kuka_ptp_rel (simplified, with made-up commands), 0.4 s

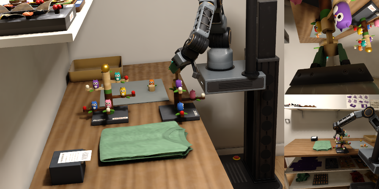R joints -68 35 87 -39 87 131, 338 370 1052, 45 -57 -69, 78 63 -1, 35. Torso joints 524. Base. Camera 525 2159 1594, -1 -94 -34, -100 4 -8

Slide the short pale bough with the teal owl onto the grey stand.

PTP_REL {A1 -0.05, A2 0.56, A3 -0.25, A4 0.01, A5 -0.19, A6 0.21}
GRIP(25.2)
